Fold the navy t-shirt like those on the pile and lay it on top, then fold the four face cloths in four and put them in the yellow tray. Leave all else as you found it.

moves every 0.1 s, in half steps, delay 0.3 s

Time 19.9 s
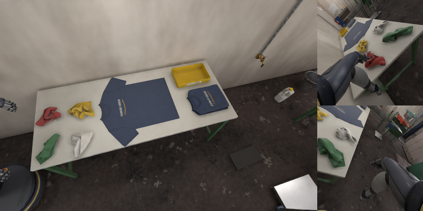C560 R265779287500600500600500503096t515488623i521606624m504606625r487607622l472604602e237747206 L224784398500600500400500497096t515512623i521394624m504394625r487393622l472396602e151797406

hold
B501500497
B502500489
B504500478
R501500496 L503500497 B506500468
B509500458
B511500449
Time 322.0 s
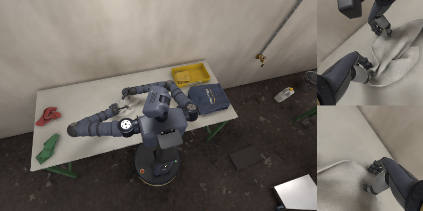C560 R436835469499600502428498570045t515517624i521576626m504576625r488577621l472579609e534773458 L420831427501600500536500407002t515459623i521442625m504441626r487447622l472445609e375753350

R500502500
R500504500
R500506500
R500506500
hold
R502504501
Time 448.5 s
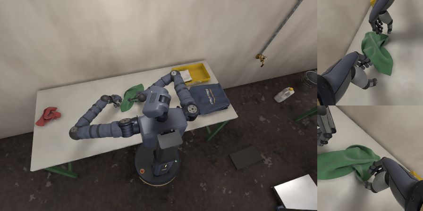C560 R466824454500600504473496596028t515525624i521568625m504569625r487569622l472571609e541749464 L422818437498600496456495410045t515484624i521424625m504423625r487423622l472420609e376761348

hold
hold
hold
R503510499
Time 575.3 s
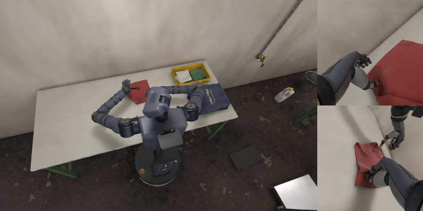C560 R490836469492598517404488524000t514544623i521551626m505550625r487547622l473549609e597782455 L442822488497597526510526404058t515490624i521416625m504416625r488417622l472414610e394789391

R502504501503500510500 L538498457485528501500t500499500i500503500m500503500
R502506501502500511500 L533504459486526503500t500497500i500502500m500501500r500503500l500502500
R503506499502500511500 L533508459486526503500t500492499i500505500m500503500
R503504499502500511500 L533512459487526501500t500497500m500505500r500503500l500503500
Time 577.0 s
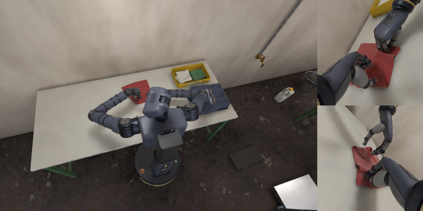C560 R490836469471593521408467523000t514545623i522551626m505550625r487547622l473549609e605788447 L463826463500600500459500409040t515481624i521426626m504426625r488425622l472423609e390782390

L504526500t500501500i500499500m500501500
L502526501t500501500i499500500
L502522501t500501500m500501500r500501500
L502518501i500501500
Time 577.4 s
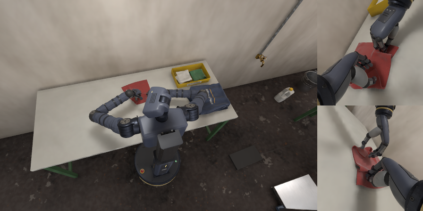C560 R490836469471593521408467523000t514545623i522551626m505550625r487547622l473549609e605788447 L464830463500600500459500409033t515477624i521429625m504428625r488427622l472426609e391784390

L500514500
hold
hold
hold
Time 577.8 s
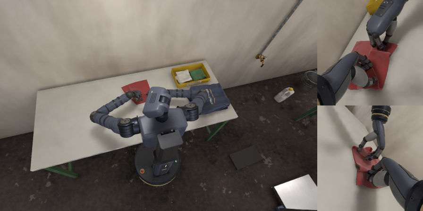C560 R490836469471593521408467523000t514545623i522551626m505550625r487547622l473549609e605788447 L465835463500600500459500409034t515478624i521428625m504429625r488428622l472426609e392786390

Lt500498500r500505500l500506500
Lt501492498i500504499m500502499
Lt501485497i500507499m500504499
Lt501484496i500508498m500505499r500502500l500502500
Li500506499r500502500l500502500
Lt500493498i500505499m500504499r500503500l500503500
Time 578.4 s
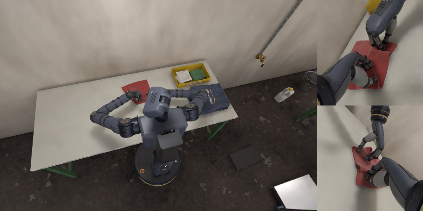C560 R490836469471593521408467523000t514545623i522551626m505550625r487547622l473549609e605788447 L465835463500600500459500409031t515475624i521430625m504429625r488432622l472430609e392787389

Li500504500m500504500r500504500l500504500
Lt500497500
Lt500497500i500503500m500503500r500503500l500503500
Lt500496499i500504499m500503499r500503500l500503500
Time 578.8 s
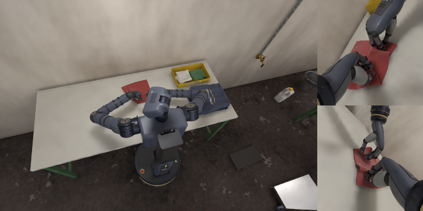C560 R490836469471593521408467523000t514545623i522551626m505550625r487547622l473549609e605788447 L465835463500600500459500409009t516460620i521438623m504434624r488435622l472433609e392787389

Lt500495499m500503500r500503500l500503500
Li499505499m500503500r500503500
Ll500502500
Lt500494498i500506499m500503499r500502500
Lm500503499r500502500l500502500
Li500506498m500504499
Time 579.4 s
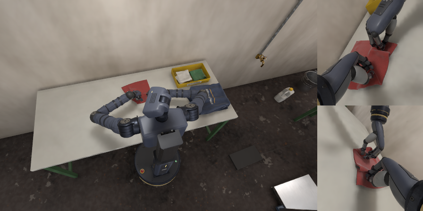C560 R490836469471593521408467523000t514545623i522551626m505550625r487547622l473549609e605788447 L465835463500600500459500409003t516458621i521441624m504439624r488441622l472439609e392787389

Lt500493498r500502500l500502500
Li499506498
Lt500492497
Li500507498m500503499
Lr500501500l501501500
hold
Lm501504499
hold
L498496499t500492497
L497492497t500491497i499507498
L495488496l500501500
L493486495501502498500i499508498r500501500
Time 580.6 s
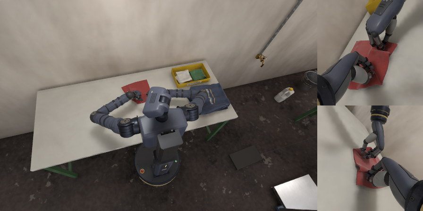C560 R490836469471593521408467523000t514545623i522551626m505550625r487547622l473549609e605788447 L465835463500600500459500409001t516458622i521441625m504442625r488445622l473443609e392787389

L491486495501504498500m500504499
L492486493500504500500
L492484493500504500500t501490496i500508497r500501500l500501500
L490486492500504500500i500509497m500504498
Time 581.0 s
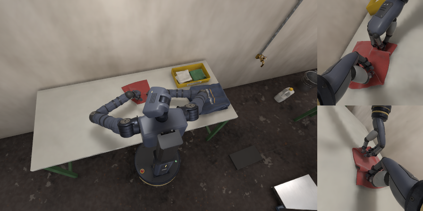C560 R490836469471593521408467523000t514545623i522551626m505550625r487547622l473549609e605788447 L464833462500600500459500409001t516458622i520441625m505442625r488445622l473444609e391785388

L490490492500504500500
L492492493500504500500e489484494
L493494495500504500500
L494496498t500489496
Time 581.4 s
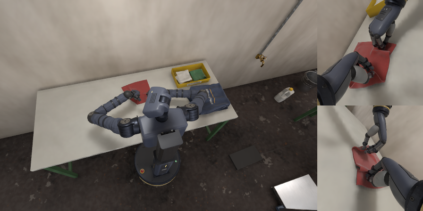C560 R490836469471593521408467523000t514545623i522551626m505550625r487547622l473549609e605788447 L462829460500600500456501410001t516458622i520442625m504442625r488446622l473445609e389783386

hold
L500500500
Lr500501500
Lm500504499
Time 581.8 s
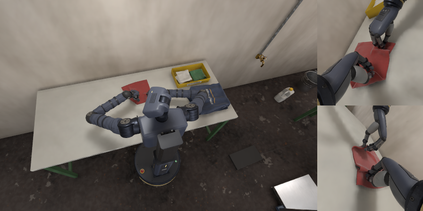C560 R490836469471593521408467523000t514545623i522551626m505550625r487547622l473549609e605788447 L460828459500600501454501411001t516458622i521442625m504443625r488447622l473445609e387781385

R500506500
Ll500501500
R499506502 Lm500505498
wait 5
L497498497500502500500
L492494493500504500500
L485492490500504500500
L481492488500506500500
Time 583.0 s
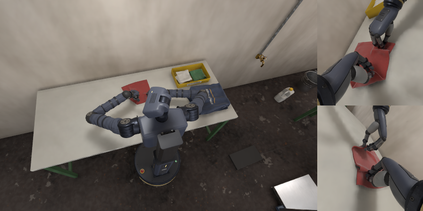C560 R490836469471593521408467522000t514545623i522551626m505551625r487547622l473549609e605788447 L460828459500600500454501411001t516458622i521442625m504443625r488447622l473446609e387781385

L480492484498508499500
L477492483497508501500
L475496482499508502500
L475500482500506500500
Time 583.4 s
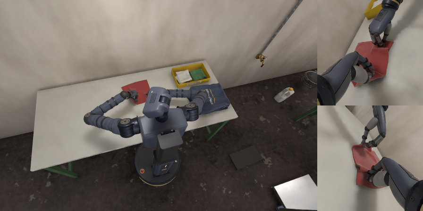C560 R490836469471593521408467522000t514545623i522551626m505551625r487547622l473549609e605788447 L457826456500600500450501413001t516458622i521442625m504443625r488447622l473446609e385779382

L475504482500506500500
L475506482500508500500
L474508484498508499500
L474508484498508499500
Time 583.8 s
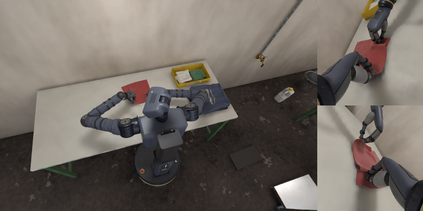C560 R490836469471593521408467522000t514545623i522551626m505551625r487547622l473549609e605788447 L452826452500600500445500416001t516458622i521442625m504443625r488447622l473446609e382775376

L476508484500508500500
L476510484500506500500
L477514487500508500500
L477518487500508500500
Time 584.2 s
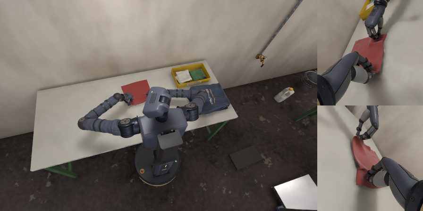C560 R490836470471593521408467522000t514545623i522551626m505551625r487547622l473549609e605788447 L446827448500600500440500420001t517458622i521442625m504443625r488447622l473446609e380773370

L479518488500506500500
L483516489500506500500
L488514493500506500500
L491512495
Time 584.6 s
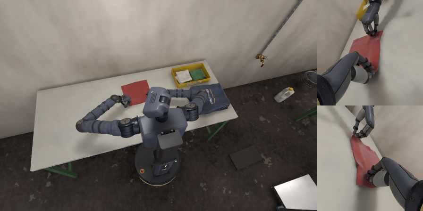C560 R490836470471593521408467522000t514545623i522551626m505551625r487547622l473549609e605788447 L441830445500600500436500423001t517458622i521442625m504443625r488447622l473446609e378771365

L494506498498502499500
hold
hold
hold
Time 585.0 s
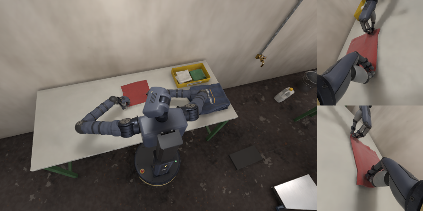C560 R490836470471593521408466522000t514546623i522551626m505551625r487547622l473549609e605788447 L439833443500600500433500425001t517458622i521442625m504443625r488447622l473446609e378770362

R500504500 L499502497
R500504500501502498500 L498506495502500501500
R500502500 L498506495
R500500500 L496504494
R499498502501500498500 L496502494t500493498i500507498m500503499r500499500l500499500
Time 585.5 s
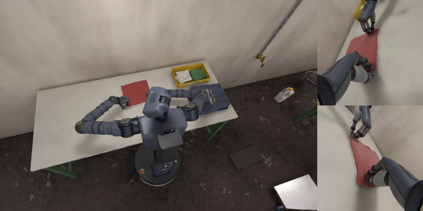C560 R490836469471593521408467523000t514546623i522551626m505551625r487547622l473549609e605788447 L439833443500600500433500426001t517458622i521442625m504443625r488447622l473446609e378770362

R501498503499502497500 L497500492t499503500i500501499m500498499r500494500l499493500
R500496500497502497500 L497500492t499510502i500496500m500495500r500490500l498490500
R498492499499502497500 L495500492t498509502m500496500r500492500l500493500
R500492500500502496500 L495500492t499514501i500490500m500491500r500491500l500491500
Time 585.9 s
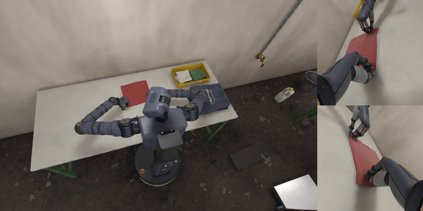C560 R490836470472594522408468523000t514546623i522552626m505551625r487547622l473549609e605788447 L438834442500600500433500426002t517459623i521442625m504442626r488447622l473445609e377770360

R500492500m500496498 L495500492t499506500i500496500m500497500r500496500l501496500
R500492500497502497500 L493500491t500510500i500490500m500491500r500490500l500489500
R499492502497502497500 L493500491
Rr500504500l500504500
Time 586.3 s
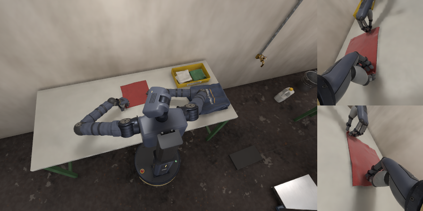C560 R490835470475595521408470525000t514546623i522552626m505551625r487547622l473549609e604787448 L437834440500600500433500426021t515471624i521435625m504435625r488436622l472434609e377769358

L498500499
Rr500503500
R500500500
hold
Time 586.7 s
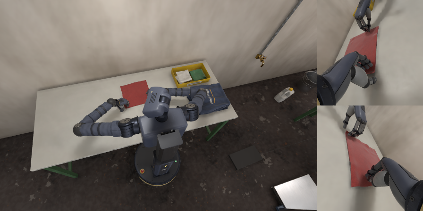C560 R490834470477595520408472526000t514546623i522552626m504551625r487549621l473551609e603786449 L436834438500600500433500426035t515478625i521428625m504428625r488428622l472425609e377768356

L498502495
L495502492500502500500
L494502487500506500500
L491502484500508500500
L488500481500510500500
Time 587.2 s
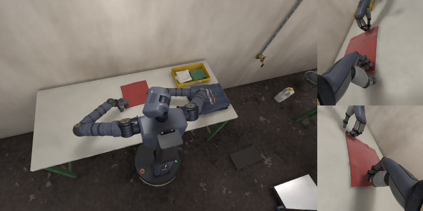C560 R490834470477595520408472526000t514546623i522552626m504551625r487551621l473553609e603786449 L435834438500600500433500426036t515479625i521427625m504428625r488427622l472425609e377768356

L485500477500510500500
L486500480500510500500
L487500482500508500500
L488500487500506500500
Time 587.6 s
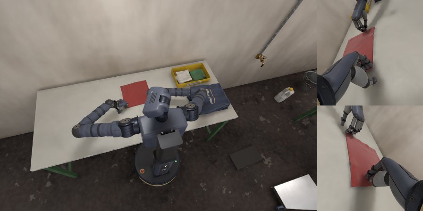C560 R490834470477595520408472526000t514546623i522552626m504551625r487551621l473553609e603786449 L433834434500600500428500430036t515479625i521427625m504428625r488427622l472425609e376766353

L493500491498504499500
hold
L498500499
hold
